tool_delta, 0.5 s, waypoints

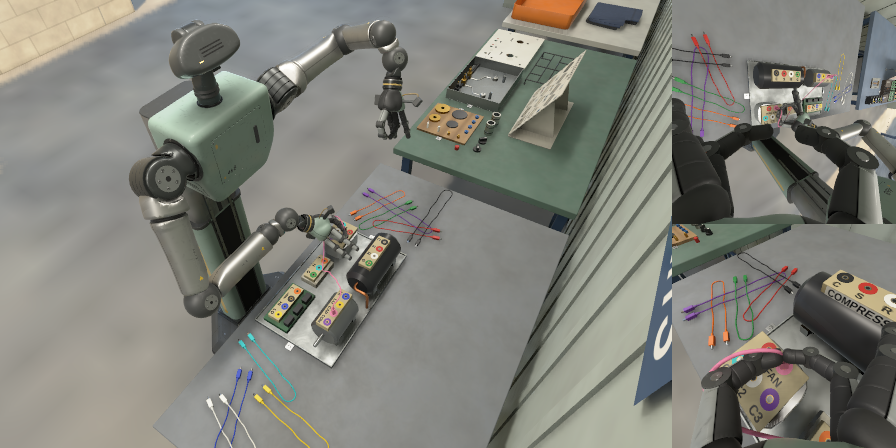R -5 1138 962, 80 55 23, 28 -1 -96, 0, tips 0 -10 129, 23 102 129, 0 5 131, -23 102 129. L 130 833 1074, -9 83 -56, -53 -52 -68, 22, tips 0 21 129, 23 -103 129, 0 -19 130, -23 -100 132. Base. Camera 1247, -3 75 66, 100 4 0

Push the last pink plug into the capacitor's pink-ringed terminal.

R483500511500500500501t500521482i500488510m500468470r500488510 L500500500500500500501t500500500i500501500m500500500r500496496 B500501500
